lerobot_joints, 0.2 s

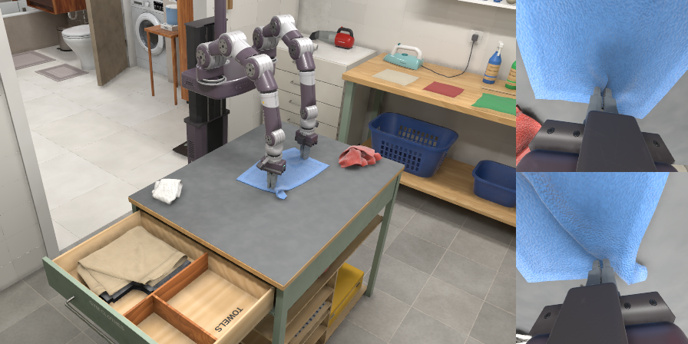R joints 10 60 35 68 0 16 -111, 458 -257 862, 0 0 -100, 98 19 0, 6. L joints -21 58 42 67 -1 14 -73, 421 50 856, 0 0 -100, -100 10 0, 7. Torso joints 885. Base. Camera 1363 -1584 1911, -51 69 -52, 79 61 4
{"right_j1.pos": 9.6, "right_j2.pos": 60.4, "right_j3.pos": 35.4, "right_j4.pos": 68.1, "right_j5.pos": -0.3, "right_j6.pos": 15.9, "right_j7.pos": -110.5, "right_grip.pos": 6, "left_j1.pos": -21.2, "left_j2.pos": 57.5, "left_j3.pos": 41.7, "left_j4.pos": 66.6, "left_j5.pos": -1.3, "left_j6.pos": 14.0, "left_j7.pos": -73.1, "left_grip.pos": 7, "t1.pos": 885.1, "forward.pos": 0.0, "left.pos": 0.0, "turn_left.pos": 0.0}

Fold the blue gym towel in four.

{"right_j1.pos": 9.9, "right_j2.pos": 58.7, "right_j3.pos": 35.3, "right_j4.pos": 69.2, "right_j5.pos": 0.0, "right_j6.pos": 17.2, "right_j7.pos": -111.0, "right_grip.pos": 15, "left_j1.pos": -21.2, "left_j2.pos": 58.0, "left_j3.pos": 41.7, "left_j4.pos": 66.3, "left_j5.pos": -0.8, "left_j6.pos": 13.9, "left_j7.pos": -73.7, "left_grip.pos": 8, "t1.pos": 884.8, "forward.pos": 0.0, "left.pos": 0.0, "turn_left.pos": 0.0}
